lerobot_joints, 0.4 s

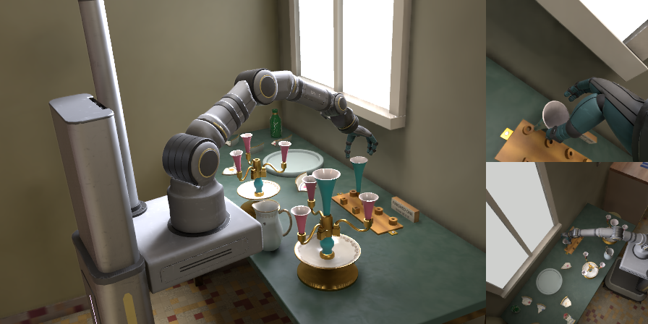R joints -21 59 -14 60 -4 26 38, 686 139 162, 3 13 -99, 97 -25 0, 64, tips 13 1 104, 20 78 105, 6 78 105. Torso joints 565. Base. Camera -328 -958 761, 44 81 -38, 86 -50 -7
{"j1.pos": -21.4, "j2.pos": 59.1, "j3.pos": -13.7, "j4.pos": 59.8, "j5.pos": -3.8, "j6.pos": 26.5, "j7.pos": 38.0, "grip.pos": 79, "thumb_x.pos": 12.6, "thumb_y.pos": 1.1, "thumb_z.pos": 104.3, "index_x.pos": 19.8, "index_y.pos": 77.8, "index_z.pos": 105.0, "middle_x.pos": 5.7, "middle_y.pos": 77.7, "middle_z.pos": 104.8, "t1.pos": 565.0, "forward.pos": 0.0, "left.pos": 0.0, "turn_left.pos": 0.0}

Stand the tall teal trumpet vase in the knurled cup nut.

{"j1.pos": -21.4, "j2.pos": 63.1, "j3.pos": -14.1, "j4.pos": 59.3, "j5.pos": -3.7, "j6.pos": 23.2, "j7.pos": 39.0, "grip.pos": 80, "thumb_x.pos": 12.6, "thumb_y.pos": 0.5, "thumb_z.pos": 104.3, "index_x.pos": 19.8, "index_y.pos": 78.0, "index_z.pos": 105.0, "middle_x.pos": 5.6, "middle_y.pos": 77.9, "middle_z.pos": 104.9, "t1.pos": 565.0, "forward.pos": 0.0, "left.pos": 0.1, "turn_left.pos": 0.0}
